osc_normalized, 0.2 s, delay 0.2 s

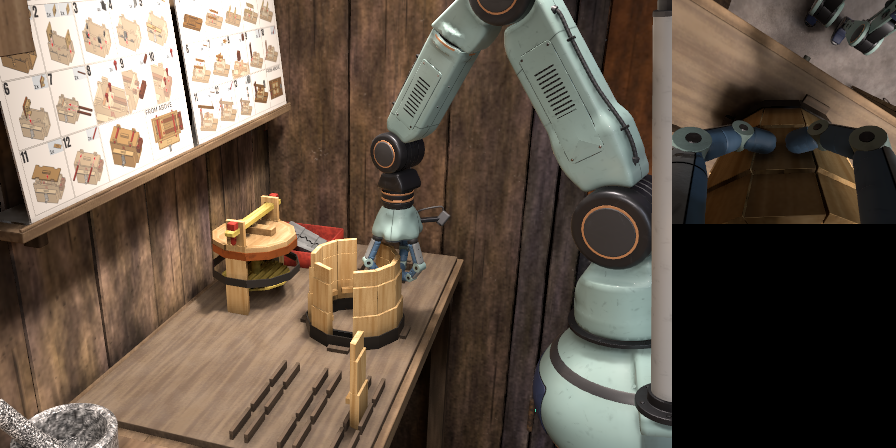R 345 -136 106, -3 1 -100, -1 100 1, 15, tips 0 -16 131, 12 3 131, -16 8 133. Base. Camera 52 1042 675, 31 -88 -35, -94 -33 0

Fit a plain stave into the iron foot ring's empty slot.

[0.000, 0.000, 0.000, 0.000, 0.000, 0.000, 0.38, 0.000, -0.018, 0.001, 0.022, 0.027, 0.006, -0.022, 0.016, 0.000, 0.000, 0.000, 0.000]
